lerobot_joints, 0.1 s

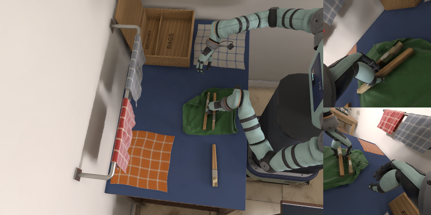R joints 33 42 -19 99 93 -72 13, 514 -162 90, -7 34 -94, 75 64 17, 18, tips 13 24 105, 18 55 105, 4 55 105. L joints 35 11 -44 105 35 -116 97, 458 19 21, 0 0 -100, -100 -8 0, 10, tips 11 -26 105, 17 -49 106, 3 -50 105. Torso joints 236. Base. Camera 519 560 1364, 13 -37 -92, -99 -12 -9
{"right_j1.pos": 32.6, "right_j2.pos": 42.4, "right_j3.pos": -19.5, "right_j4.pos": 99.3, "right_j5.pos": 93.3, "right_j6.pos": -72.1, "right_j7.pos": 12.5, "right_grip.pos": 23, "right_thumb_x.pos": 12.7, "right_thumb_y.pos": 23.8, "right_thumb_z.pos": 104.7, "right_index_x.pos": 17.8, "right_index_y.pos": 54.6, "right_index_z.pos": 105.2, "right_middle_x.pos": 3.7, "right_middle_y.pos": 54.7, "right_middle_z.pos": 105.1, "left_j1.pos": 34.9, "left_j2.pos": 11.5, "left_j3.pos": -44.3, "left_j4.pos": 104.8, "left_j5.pos": 34.7, "left_j6.pos": -116.2, "left_j7.pos": 96.8, "left_grip.pos": 13, "left_thumb_x.pos": 11.4, "left_thumb_y.pos": -26.3, "left_thumb_z.pos": 104.7, "left_index_x.pos": 17.4, "left_index_y.pos": -48.7, "left_index_z.pos": 106.1, "left_middle_x.pos": 3.3, "left_middle_y.pos": -50.0, "left_middle_z.pos": 105.4, "t1.pos": 236.5, "forward.pos": 0.0, "left.pos": 0.0, "turn_left.pos": 0.0}

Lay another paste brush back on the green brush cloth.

{"right_j1.pos": 32.6, "right_j2.pos": 42.4, "right_j3.pos": -19.5, "right_j4.pos": 99.3, "right_j5.pos": 93.3, "right_j6.pos": -72.1, "right_j7.pos": 12.5, "right_grip.pos": 23, "right_thumb_x.pos": 12.7, "right_thumb_y.pos": 23.9, "right_thumb_z.pos": 104.7, "right_index_x.pos": 17.3, "right_index_y.pos": 54.5, "right_index_z.pos": 105.6, "right_middle_x.pos": 3.7, "right_middle_y.pos": 54.7, "right_middle_z.pos": 105.2, "left_j1.pos": 34.9, "left_j2.pos": 11.5, "left_j3.pos": -44.3, "left_j4.pos": 104.8, "left_j5.pos": 34.7, "left_j6.pos": -116.2, "left_j7.pos": 96.8, "left_grip.pos": 16, "left_thumb_x.pos": 11.4, "left_thumb_y.pos": -24.9, "left_thumb_z.pos": 104.7, "left_index_x.pos": 17.3, "left_index_y.pos": -50.6, "left_index_z.pos": 106.0, "left_middle_x.pos": 3.3, "left_middle_y.pos": -52.5, "left_middle_z.pos": 105.4, "t1.pos": 236.5, "forward.pos": 0.0, "left.pos": 0.1, "turn_left.pos": 0.0}
